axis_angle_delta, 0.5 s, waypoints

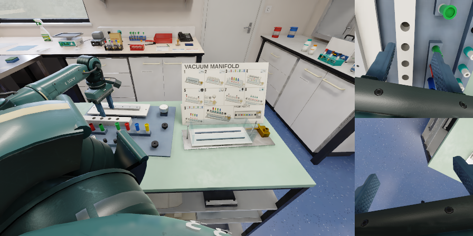R 397 -126 443, 0 0 -100, 0 100 0, 110. L 214 677 109, 0 -1 -100, -84 -55 0, 54. Base. Head 47 40. Camera 87 63 514, 52 56 -64, 74 -68 0

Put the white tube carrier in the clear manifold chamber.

right position: 0.0 0.0 0.0
left position: -2.2 3.5 -3.4; rotation: 0.04 0.00 1.00 11.6
base: 0.0 0.0 0.0
head: -0.1 0.0
